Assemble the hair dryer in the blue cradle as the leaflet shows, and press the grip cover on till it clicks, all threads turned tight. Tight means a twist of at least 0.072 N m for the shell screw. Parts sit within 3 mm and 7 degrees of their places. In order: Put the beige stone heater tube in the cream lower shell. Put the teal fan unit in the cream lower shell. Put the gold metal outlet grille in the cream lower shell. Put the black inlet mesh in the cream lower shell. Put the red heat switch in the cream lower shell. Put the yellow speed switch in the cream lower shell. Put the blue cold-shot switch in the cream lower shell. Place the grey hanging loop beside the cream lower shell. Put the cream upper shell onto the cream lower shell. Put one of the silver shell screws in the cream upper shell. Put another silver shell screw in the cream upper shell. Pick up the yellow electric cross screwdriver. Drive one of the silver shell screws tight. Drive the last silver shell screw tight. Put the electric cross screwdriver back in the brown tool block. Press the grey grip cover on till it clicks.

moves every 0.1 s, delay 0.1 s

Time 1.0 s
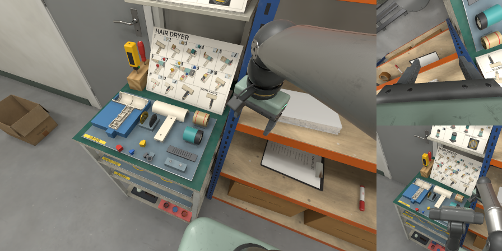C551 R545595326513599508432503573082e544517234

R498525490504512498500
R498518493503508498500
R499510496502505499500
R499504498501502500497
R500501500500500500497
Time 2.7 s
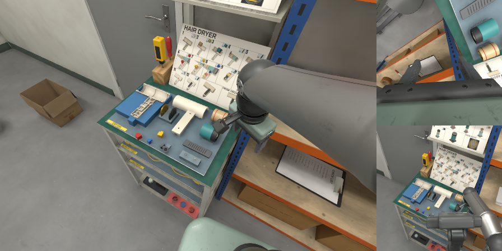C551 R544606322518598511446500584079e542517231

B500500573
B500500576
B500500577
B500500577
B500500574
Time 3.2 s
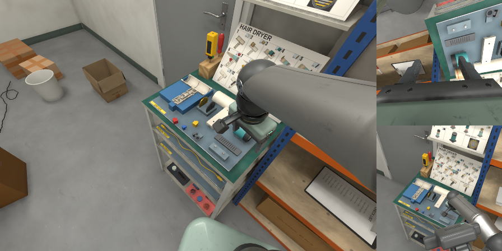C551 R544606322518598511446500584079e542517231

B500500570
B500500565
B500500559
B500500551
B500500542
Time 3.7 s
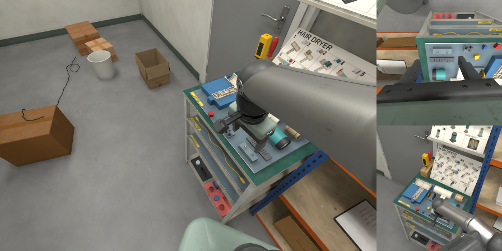C551 R544606322518598511446500584079e542517231

B500500531
B500500521
B500500510
hold
hold
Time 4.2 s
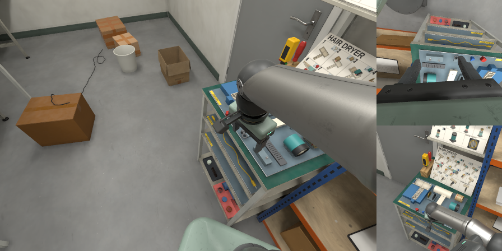C551 R544606322518598511446500584079e542517231

R500499500 B500500500
R500495500e500495500
R500488500e500487500
R500481500e500481500
R500476500e500479499
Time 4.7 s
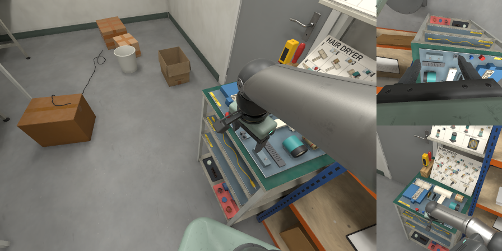C551 R544606322518598511446500584079e542518231

R500475500e500479499
R500477500e500480499
R500479500e500480500
R500480500e500480500
R500480500e500480500
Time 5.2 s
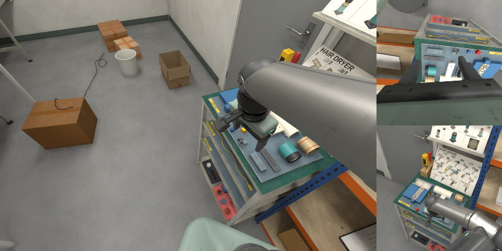C551 R544604322518598511446500584079e542518230

R500481500e500480501
R500480500e500480501
R500482500e500480501
R500488500e500481503
hold
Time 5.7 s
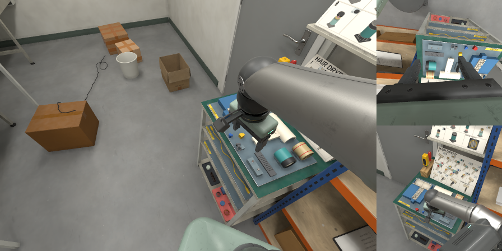C551 R544605322518598512446500584079e542518230

hold
hold
hold
hold
R509506503500501499500
R520513506501501498500
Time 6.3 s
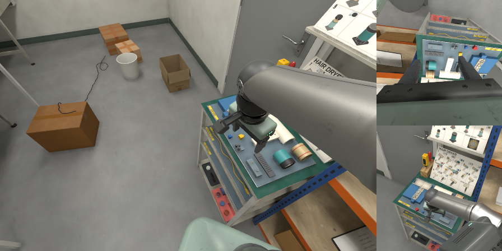C551 R544606322518598511446500584079e542517231

R531521510502502496500
R538526511502503494500
R541528512502504494500
R543528513503504493500
R543529513504504493500
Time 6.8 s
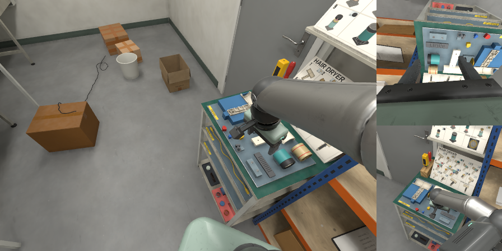C551 R561618327526596513450502587079e544516241

R543529513504504493500
R543528513504504493500
R543528513504504493500
R543529513504504493500
R543529513504503493500
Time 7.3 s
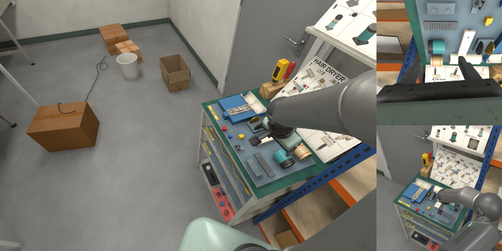C551 R585634334539591516457502590079e551518260

R543528513504503493500
R542528514504504493500
R541527513504503493500
R539526512504503494500
R530520510503502496500
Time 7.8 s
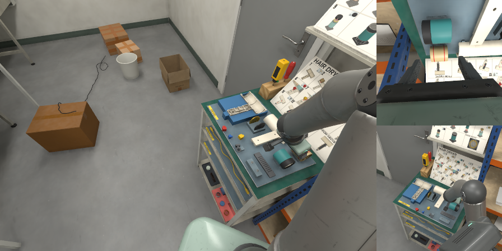C551 R608650341551584519463501593079e558527282

R521513507502501497500
R511505503
R503501502
hold
hold
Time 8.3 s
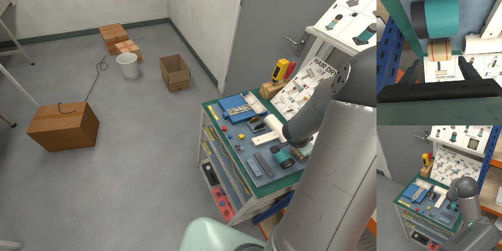C551 R618656344555581520465500594079e560532291

hold
R506509502
R512518505
R516523507
R517522507
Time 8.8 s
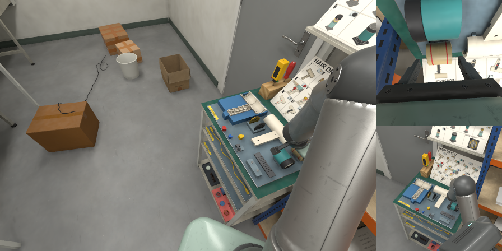C551 R621662345555581520465500594079e562535295

R514519505
R509513504
R504506502
hold
R500500500
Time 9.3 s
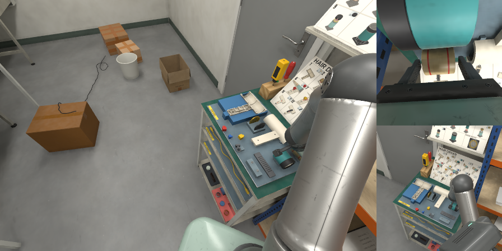C551 R627669348555581520465500594079e567542302

hold
R500500500500500500476
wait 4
R500500500500500500495
hold
hold
R500488500
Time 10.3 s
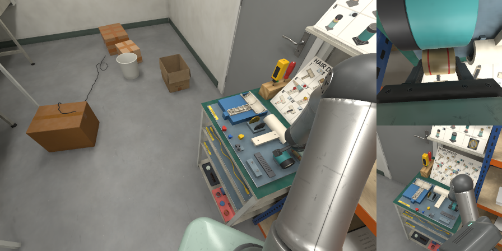C551 R627669348555581520465500594059e567542302

R499477502
R494472511
R490472523
R484476535
R481482543
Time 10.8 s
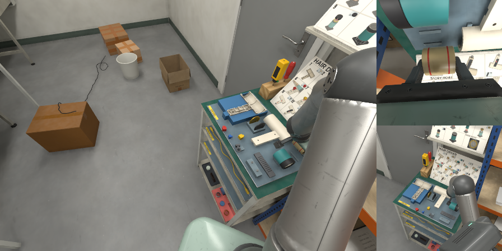C551 R624658353555581520465500594059e563537297

R479487547
R479490547
R478493548
R478495548
R478497548
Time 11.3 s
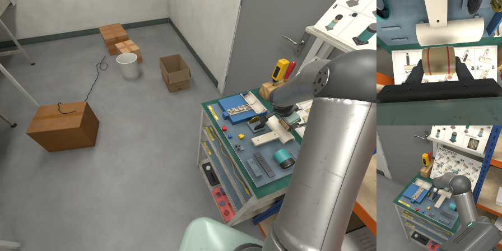C551 R613651378555581520466500594059e563541303

R479498548
R479500548e498527524
R478501549e497530526
R479502548e494534527
R478504548e492539527
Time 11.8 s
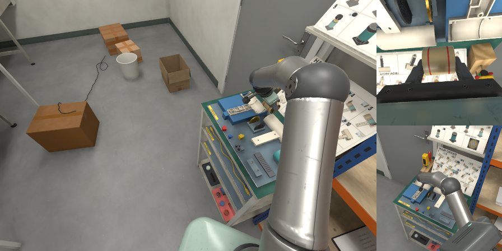C551 R601650405555581520465501594059e561555316

R478507548e491546528
R480509547501500499500e489554528
R482514542
R486518534
R492519520
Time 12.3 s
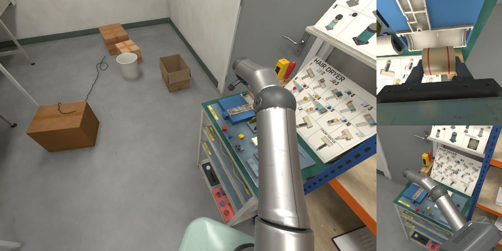C551 R589655430555581519466501594059e556583331

R497517507
R500509501
hold
hold
hold
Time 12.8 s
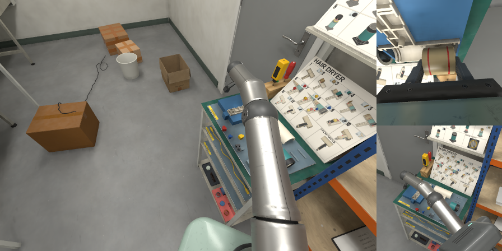C551 R587662435555581520465500594059e553596335

R500501500
R500503500
R500505500
R500505500
R500504500
R500504500
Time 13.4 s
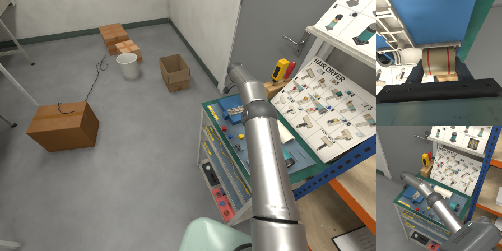C551 R587664435555581520465500594059e553597335

R500504500
R500504500
R500504500
R500505500
R500504500
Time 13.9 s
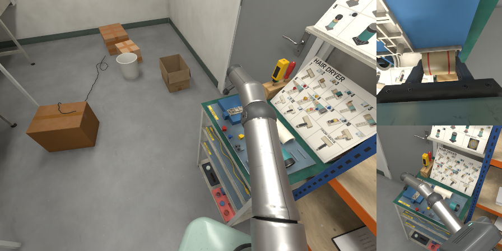C551 R587666435555581520465500594059e553598335

hold
hold
R500501500500500500510
R500501500500500500508
R500500500
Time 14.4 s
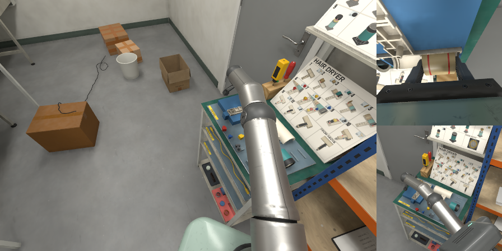C551 R587667435555581521465500594070e553599335

hold
R500494500
R500484500
R501471497499500500500
R502461492498498501500
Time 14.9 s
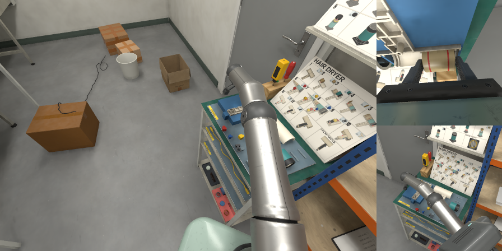C551 R587664435555581520465500594067e553597335

R504462482496494502500
R506468468493490503500
R507478457490486504508
R509486453488482504500e526445467
R509493452488480505500e528455466
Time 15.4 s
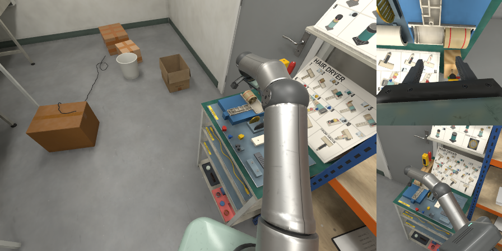C551 R590647422549585520452508587067e559568324

R509497452488479505500e526463466
R508499452488479505500e525469467
R508502453489479506500
R509503454490479506500
R509504454491479506500
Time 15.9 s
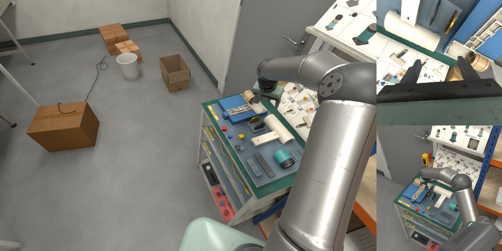C551 R595645395534592518421518558075e573547306

R508505454492478506500
R508506454493478506500
R509506453494478506500
R509507453494477506500
R509508453495477506500e525495465
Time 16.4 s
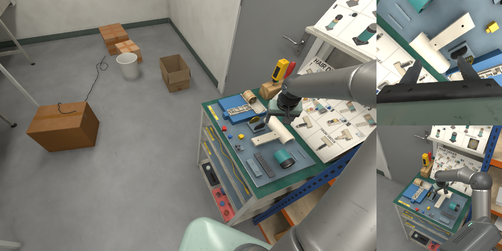C551 R599647369517597515403515518075e584538287

R509509453496478507500
R509509452496478507500
R508509454497479506500
R507508461499483505500
R506506471499489503500
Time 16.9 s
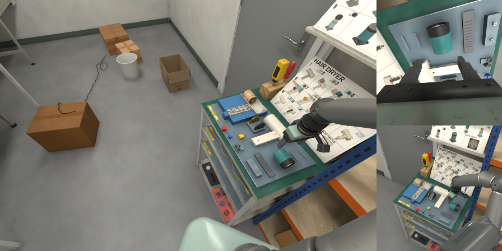C551 R604652343500599512403503475075e597535267

R504504483499495502500
R501501493500498501500
hold
R500500500
hold
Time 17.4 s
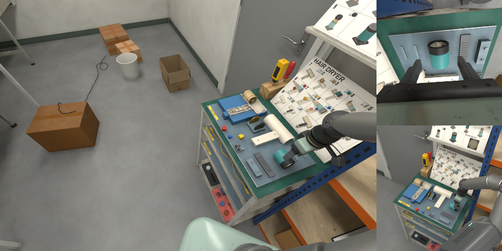C551 R606653335496599512406500465075e599535261

hold
R500511502
R499522503
R499528504
R499528504e512515516
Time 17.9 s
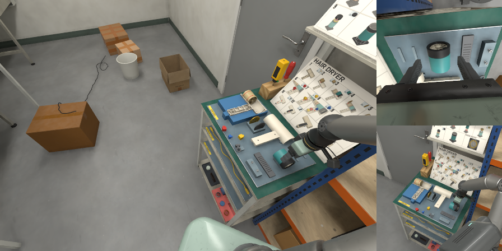C551 R606660336496599512406500465075e601538264

R500523503
R500516502
R499507501
R500502500
hold
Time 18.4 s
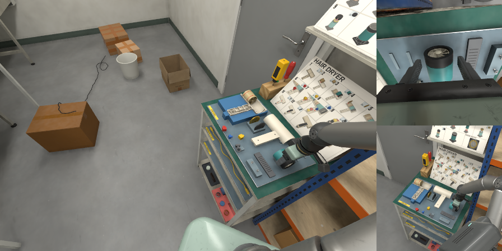C551 R605669337496599512406500465075e605543270

hold
R500500500500500500478
hold
hold
hold
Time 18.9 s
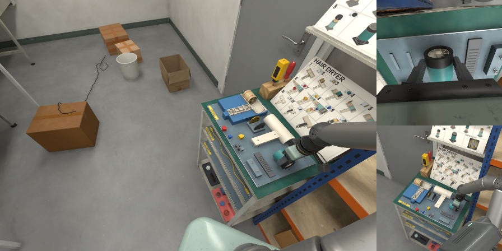C551 R605669337496599512406500465058e605543270

hold
R500500500499500500495
hold
R500500500500500500500
hold
R500498501
R499491505
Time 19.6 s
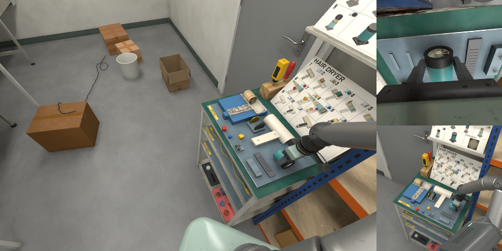C551 R605669337496599511406500465058e605543270

R498482512
R497478526
R495478540
R493481548
R492483551
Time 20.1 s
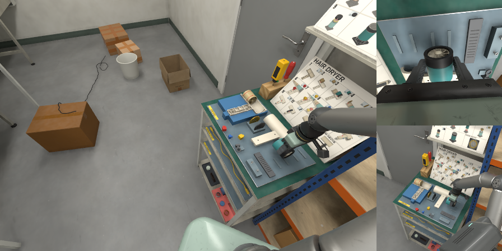C551 R604660348496599511406500465058e603543273

R493486552
R493488552e499519531
R493490552e498522533
R493491553e494524535
R492493554e491527537
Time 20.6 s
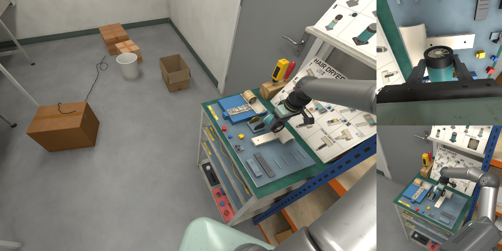C551 R600653376496599511406500465058e602552290

R492496553
R493500553
R493505552
R494514546
R495522537501501499500
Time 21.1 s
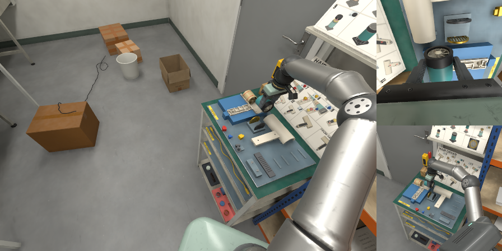C551 R595652406495599511406499465058e594571312

R498524522
R500521508
R502512500
hold
hold
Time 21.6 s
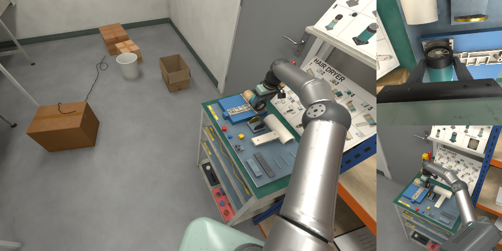C551 R594662416496599511406500466058e589585322

hold
R500500500
R499501500
R499503500
R500504500
R500505500
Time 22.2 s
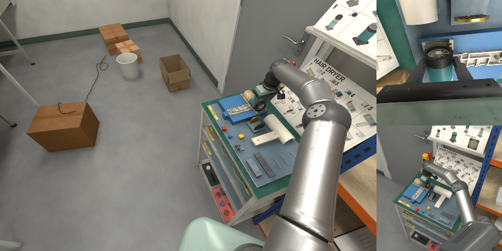C551 R594663416496599511406500466058e589585322

R500505500
R500504500
R500504500
R500504500
R500504501
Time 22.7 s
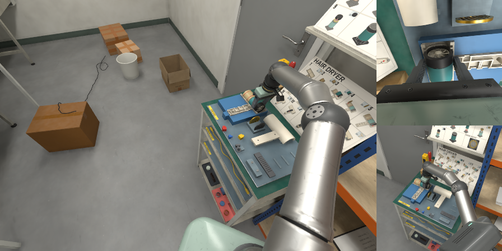C551 R594666416496599511406500466058e589586322

R500503500
R499502500
R500500500
R500500500500500501500
hold
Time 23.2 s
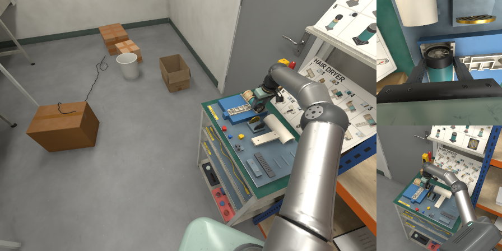C551 R594667416496599512406500466058e589587322

R500500500500500500510
R500500500500500500507
hold
hold
R500499499
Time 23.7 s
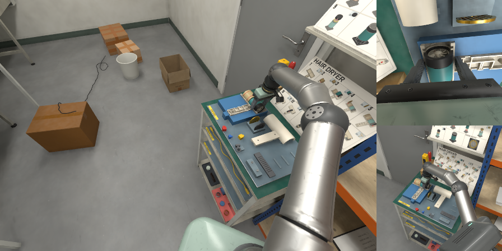C551 R594667416495599512406500465065e589587322

R499490498
R499480495502500500507
R497478484507500502500e521465474
R495481473511500504500
R493485466514500506500
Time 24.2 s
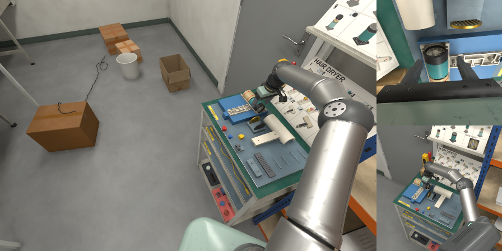C551 R593660411494598519406500466072e593578316

R490490464516499507500
R492494463516499507500
R492496464516500506500
R492498470513500505500
R494499477508500504500
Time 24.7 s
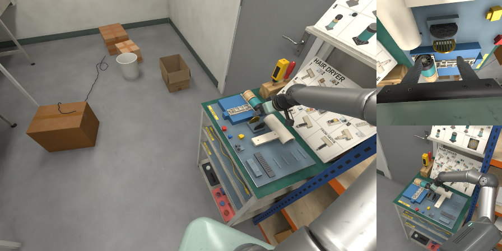C551 R589655392484587546406501465072e606557291

R497500488504500503500
hold
R500501500500499500500
hold
hold
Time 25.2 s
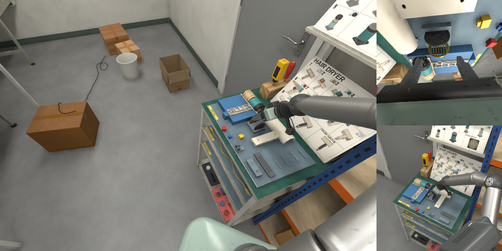C551 R587655387481584551406500465072e609554284

R499507504
R497516510
R495522514
R495523514
R496520512
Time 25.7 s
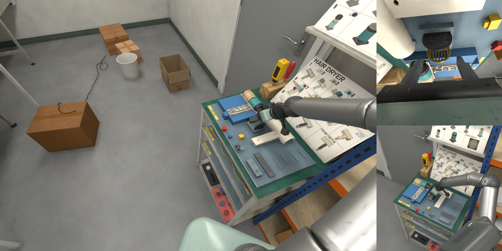C551 R586663392481584551406500465072e608558289

R497514509
R498507505
R499503501
hold
hold
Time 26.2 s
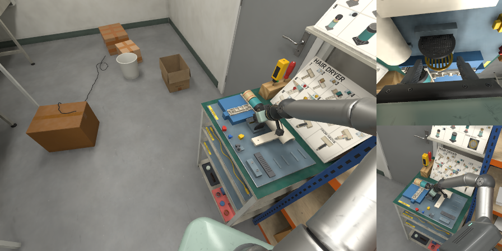C551 R585668395481584551406500465072e607563295

R500500500500500500482
hold
hold
hold
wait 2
R500489500
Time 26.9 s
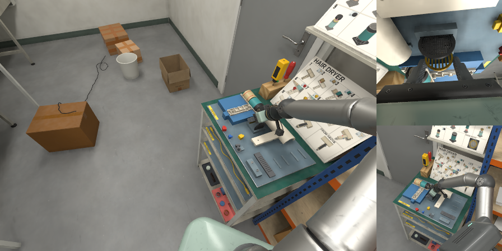C551 R585668395481584551406500465057e607563295

R500479503
R500473514
R500472527
R499472538e496510514
R499473545e493516522
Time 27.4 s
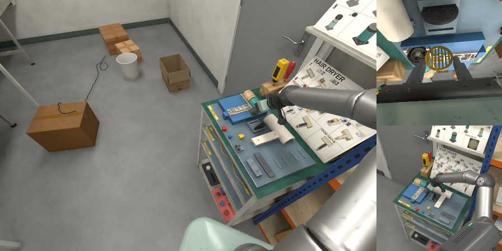C551 R585656403481584551406500465057e606561295

R499477549e488520528
R498480551e483524532
R498486553e478531536
R498493553e473539540
R499507547
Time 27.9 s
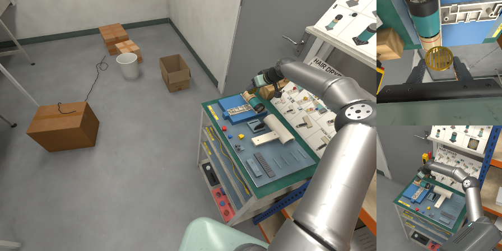C551 R584645431480584550407499464057e599574311

R500520539
R500528524
R500531510
R501526503
R500521501
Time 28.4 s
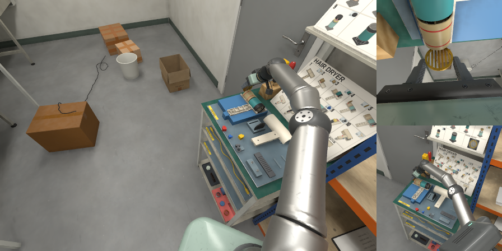C551 R583657445481584551406500465057e586596326

R500512500
hold
hold
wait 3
R499502500
R499504500
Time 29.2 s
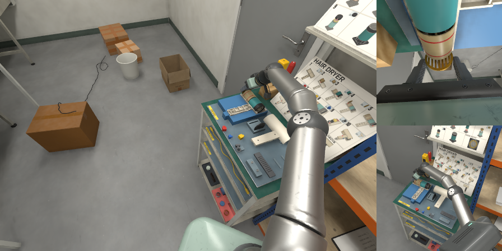C551 R583661445481584551406500465057e586598326

R500505500
R500505500
R500505500
R500504500
R500504500
